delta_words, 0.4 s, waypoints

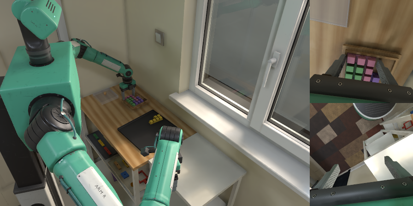R 53 836 639, 0 100 -1, -25 0 97, 110. L -193 1091 1536, 0 100 -1, 77 1 63, 75. Base. Camera 1129, 0 60 80, 100 0 0

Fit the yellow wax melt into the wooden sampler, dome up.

R right 0 L right 2 up 13 near 3 B500500500
